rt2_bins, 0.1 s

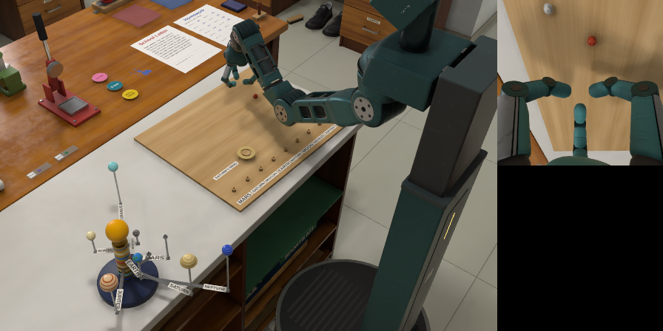R 635 -137 93, 1 0 -100, -83 55 -1, 28, tips 0 -23 136, 19 11 136, -19 11 136. Base. Camera -352 1035 1167, 45 -57 -69, -77 -64 2

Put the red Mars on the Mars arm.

0 124 117 121 128 128 123 207 128 128 128 128 128 128 128 128 128 128 128 128
